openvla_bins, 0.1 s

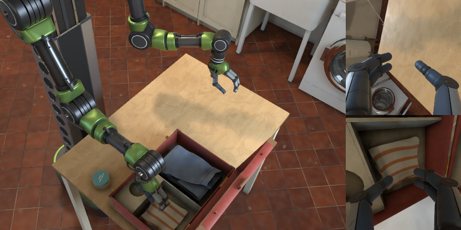R -56 315 1314, 28 78 56, 69 23 -68, 40, tips 0 -29 145, 12 28 146, -12 28 146. L 253 -116 1640, 47 80 37, -76 15 63, 45, tips 0 32 146, 12 -30 147, -12 -30 147. Base. Camera 1323, 5 -62 -79

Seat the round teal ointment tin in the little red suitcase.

124 121 125 123 132 124 81 128 128 128 128 128 128 128 128 128 128 128 128 128 128 128 91 128 128 128 128 128 128 128 128 128 128 128 128
